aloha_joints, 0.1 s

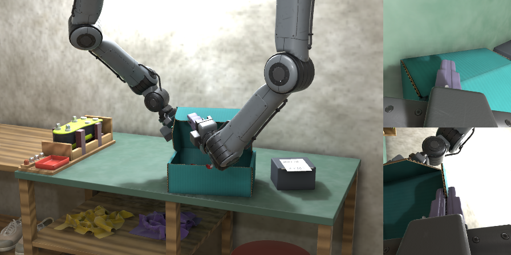R joints -4 6 -74 53 45 55 -73, 261 94 229, 64 71 28, -33 -7 94, 6. L joints 21 31 -57 61 -39 -2 97, 410 159 80, 14 -55 -82, 18 -80 57, 0. Torso joints 688. Base. Camera -1396 -601 669, 89 38 -25, 39 -92 0
[0.371, 0.547, -0.997, 1.063, -0.683, -0.038, 1.700, 0.00, -0.075, 0.112, -1.288, 0.928, 0.782, 0.957, -1.268, 0.07, 0.688, 0.000, 0.000, 0.000]

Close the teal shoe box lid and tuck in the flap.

[0.369, 0.547, -0.997, 1.065, -0.682, -0.038, 1.700, 0.00, -0.074, 0.052, -1.235, 0.819, 0.784, 1.065, -1.263, 0.39, 0.688, 0.000, 0.000, 0.000]
